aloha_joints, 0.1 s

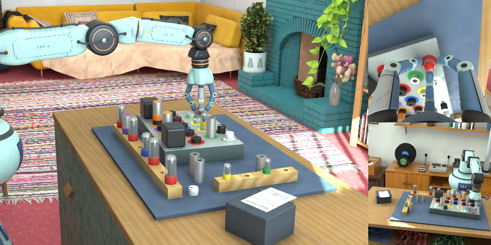R joints -1 73 21 -1 79 52, 720 10 82, 4 -1 -100, 63 -78 3, 35, tips 0 -25 146, 22 13 146, -22 13 146. Torso joints 311. Base. Camera -61 -1744 646, 36 88 -31, 93 -37 1
[-0.017, 1.272, 0.368, -0.012, 1.371, 0.911, 0.25, 0.000, -0.025, 0.146, 0.022, 0.013, 0.146, -0.022, 0.013, 0.146, 0.311, 0.000, 0.000, 0.000]

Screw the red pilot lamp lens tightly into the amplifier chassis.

[-0.016, 1.318, 0.273, -0.010, 1.426, 0.447, 0.25, 0.000, -0.026, 0.146, 0.022, 0.013, 0.146, -0.022, 0.013, 0.146, 0.311, 0.000, 0.000, 0.000]
